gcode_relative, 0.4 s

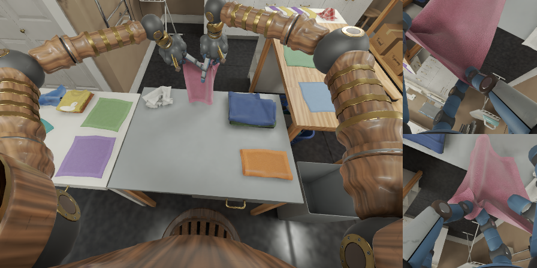R 883 15 1133, 31 0 -95, 35 93 11, 0, tips 0 -5 178, 116 0 177, 7 14 178, -115 0 177. L 883 169 1133, 53 -25 -81, -73 35 -58, 0, tips 0 3 181, 115 0 177, -4 -15 181, -115 0 177. Base. Head 5 58. Camera 109 8 1673, 52 4 -85, 9 -100 0

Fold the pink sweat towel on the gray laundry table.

T1 G91 G1 X-38.2 Y-0.4 Z-12.2
T2 G91 G1 X-37.4 Y0.0 Z-11.9 A0.0 B0.0 C0.0 S0.5
